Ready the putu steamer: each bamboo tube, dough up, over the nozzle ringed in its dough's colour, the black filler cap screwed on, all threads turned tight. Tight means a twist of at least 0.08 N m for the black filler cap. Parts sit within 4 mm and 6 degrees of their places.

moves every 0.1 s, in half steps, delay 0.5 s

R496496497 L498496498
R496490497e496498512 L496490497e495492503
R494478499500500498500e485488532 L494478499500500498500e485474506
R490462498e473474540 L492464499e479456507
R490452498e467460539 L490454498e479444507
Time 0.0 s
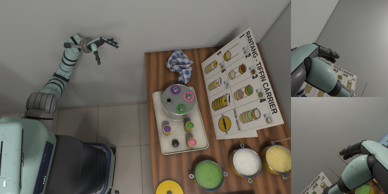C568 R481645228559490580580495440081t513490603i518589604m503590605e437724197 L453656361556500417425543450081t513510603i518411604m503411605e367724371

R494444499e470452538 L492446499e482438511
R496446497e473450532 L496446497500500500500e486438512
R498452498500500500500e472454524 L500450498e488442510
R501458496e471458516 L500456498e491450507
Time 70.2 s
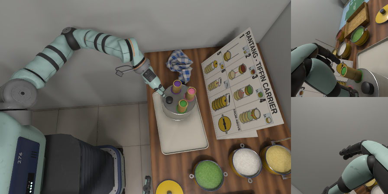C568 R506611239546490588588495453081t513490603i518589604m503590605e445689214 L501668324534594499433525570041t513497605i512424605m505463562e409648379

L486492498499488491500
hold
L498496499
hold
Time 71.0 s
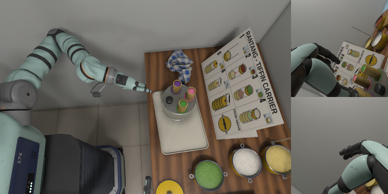C568 R507611239546490588588495453081t513490603i518589604m503590605e445689214 L489660322557582507423551539041t513497605i513424605m505463562e398655381

hold
hold
L499496497
hold
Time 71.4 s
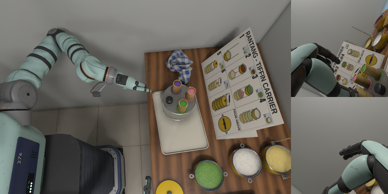C568 R507611239546490588588495453081t513490603i518589604m503590605e445689214 L489660322557582507423550539041t513497605i513424605m505463562e398655381

hold
hold
hold
hold
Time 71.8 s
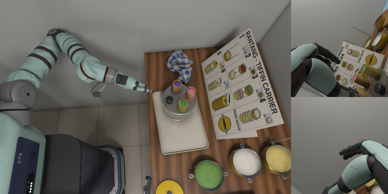C568 R507611239546490588588495453081t513490603i518589604m503590605e445689214 L489660322557582507423550539041t513497605i513424605m505463562e398655381

done
